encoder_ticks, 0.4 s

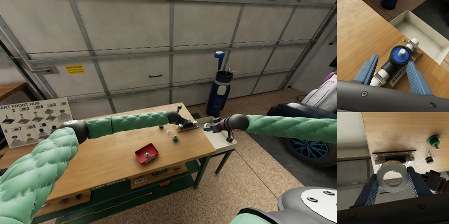R joints 46 91 -69 136 -138 37 -133, 584 -411 156, 64 25 -73, -34 94 3, 55. L joints 72 12 -94 95 38 -45 -134, 751 -305 92, 43 -60 -67, -81 -58 0, 56. Torso joints 727. Head -14 38. Camera 145 -29 698, 76 -19 -62, -24 -97 0
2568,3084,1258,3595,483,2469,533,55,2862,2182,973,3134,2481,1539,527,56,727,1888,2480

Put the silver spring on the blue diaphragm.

2567,3085,1257,3593,483,2466,532,44,2816,2280,984,3222,2393,1510,586,56,727,1887,2479
